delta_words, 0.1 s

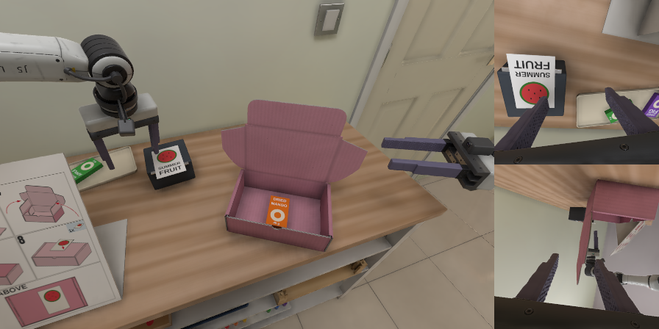R 319 324 362, -97 9 23, -23 0 -97, 62. L -287 376 411, -25 95 19, -79 -9 -61, 98. Base. Head 6 45. Camera 500, 0 70 71, 100 0 0

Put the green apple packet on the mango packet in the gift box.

R right 0 L left 61 down 13 away 17 tipaway 1 ccw 8 tipright 2 B500500500
